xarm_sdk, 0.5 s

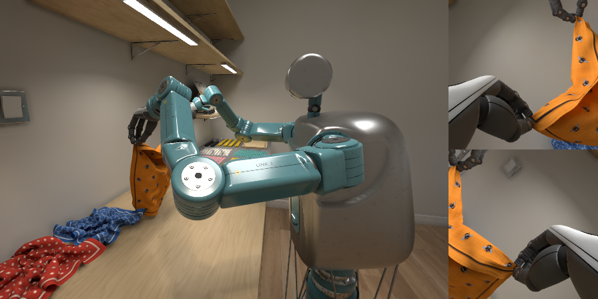R 650 -137 1093, 41 1 -91, 83 40 38, 0, tips 15 43 122, 21 56 124, 4 57 124. L 650 128 1088, 40 -1 -92, -80 48 -36, 0, tips 16 -43 122, 21 -56 124, 4 -55 124. Base. Camera 251 741 1220, 19 -96 -22, -98 -20 1
right.set_servo_cartesian([650.2, -137.4, 1093.0, 157.5, 9.1, 111.9])
right.set_gripper_position(0)
right.move_thumb(15.5, 42.7, 122.0)
right.move_index(21.1, 56.3, 124.1)
right.move_middle(4.3, 56.6, 123.7)
left.set_servo_cartesian([649.6, 127.8, 1088.4, -158.7, 10.6, -116.6])
left.set_gripper_position(0)
left.move_thumb(15.6, -42.9, 121.9)
left.move_index(21.4, -55.8, 124.3)
left.move_middle(4.2, -54.9, 123.9)
base.move(0.0, 0.0, 0.0)

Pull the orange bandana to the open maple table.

right.set_servo_cartesian([652.7, -135.2, 1097.1, 156.9, 9.5, 111.8])
right.set_gripper_position(1)
right.move_thumb(15.9, 48.0, 120.1)
right.move_index(20.7, 50.9, 122.1)
right.move_middle(4.4, 55.7, 123.3)
left.set_servo_cartesian([652.2, 130.2, 1092.8, -158.1, 10.8, -116.5])
left.set_gripper_position(3)
left.move_thumb(16.7, -48.5, 119.9)
left.move_index(20.8, -50.0, 122.2)
left.move_middle(4.2, -55.0, 123.6)
base.move(0.0, -0.2, 0.0)
